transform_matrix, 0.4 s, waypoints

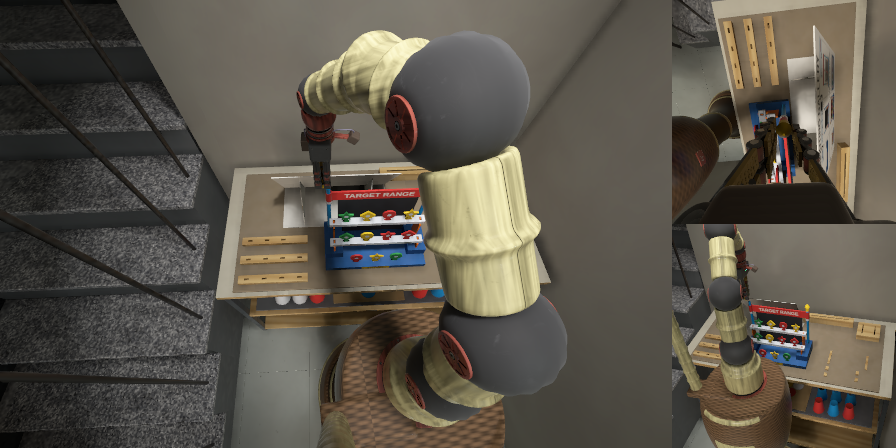R 566 148 353, 0 0 -100, 99 -15 0, 24. Base. Camera 43 185 1035, 48 -7 -88, -14 -99 0
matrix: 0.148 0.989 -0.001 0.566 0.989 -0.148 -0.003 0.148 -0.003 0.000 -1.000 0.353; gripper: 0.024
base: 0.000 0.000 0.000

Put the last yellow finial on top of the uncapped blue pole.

matrix: 0.148 0.989 -0.001 0.566 0.989 -0.148 -0.003 0.145 -0.003 0.000 -1.000 0.352; gripper: 0.020
